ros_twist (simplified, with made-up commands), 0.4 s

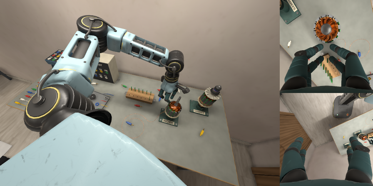R 273 -389 589, 0 0 -100, 0 100 0, 112, tips 19 -66 131, 19 66 131, -19 66 131, -19 -66 131. L 440 147 180, 1 -10 -99, -100 7 -1, 14, tips 19 16 131, 19 -15 131, -19 -14 131, -19 15 131. Base. Head 42 54. Camera 107 48 648, 43 39 -81, 67 -74 0

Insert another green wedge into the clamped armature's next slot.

right_twist: {linear: {x: 0.000, y: 0.000, z: 0.000}, angular: {x: 0.00, y: 0.00, z: 0.00}}
right_gripper: {position: 0.112}
right_thumb: {thumb_x: 0.000, thumb_y: 0.000, thumb_z: 0.000}
right_index: {index_x: 0.000, index_y: 0.000, index_z: 0.000}
right_middle: {middle_x: 0.000, middle_y: 0.000, middle_z: 0.000}
right_ring: {ring_x: 0.000, ring_y: 0.000, ring_z: 0.000}
left_twist: {linear: {x: -0.009, y: 0.161, z: -0.079}, angular: {x: -0.03, y: 0.01, z: 0.60}}
left_gripper: {position: 0.014}
left_thumb: {thumb_x: 0.000, thumb_y: 0.000, thumb_z: 0.000}
left_index: {index_x: 0.000, index_y: 0.000, index_z: 0.000}
left_middle: {middle_x: 0.000, middle_y: 0.000, middle_z: 0.000}
left_ring: {ring_x: 0.000, ring_y: 0.000, ring_z: 0.000}
cmd_vel: {linear: {x: 0.000, y: 0.000}, angular: {z: 0.000}}
head: {pan: 0.00, tilt: 0.00}
